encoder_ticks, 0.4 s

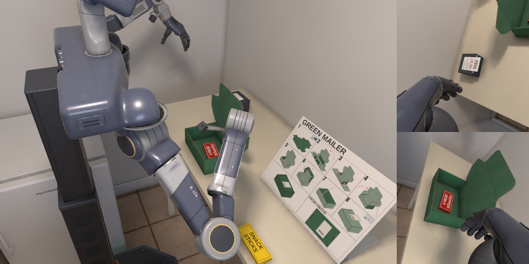R joints 61 56 -72 121 76 -84 -15, 376 -121 219, 1 0 -100, 42 91 0, 72, tips 15 3 124, 21 90 126, 4 90 126, -13 91 121, -27 91 109. L joints 88 97 -71 68 104 -84 -56, 430 571 352, -1 29 -96, -82 54 18, 96, tips 15 12 123, 21 -106 124, 4 -106 125, -13 -107 121, -28 -101 104. Torso joints 720. Base. Camera -25 -803 881, 32 74 -59, 92 -38 2
2742,2688,1225,3426,2916,1090,1878,72,15,3,124,21,90,126,4,90,126,-13,91,121,-27,91,109,3047,3152,1242,2819,3228,1089,1406,96,15,12,123,21,-106,124,4,-106,125,-13,-107,121,-28,-101,104,720,0,0,2048

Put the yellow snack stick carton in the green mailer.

2741,2688,1225,3424,2917,1090,1877,72,15,3,124,21,90,126,4,91,126,-13,91,121,-27,92,108,3046,3153,1240,2818,3227,1090,1407,96,15,12,123,21,-106,124,4,-106,125,-13,-107,121,-28,-104,102,720,1,1,2039
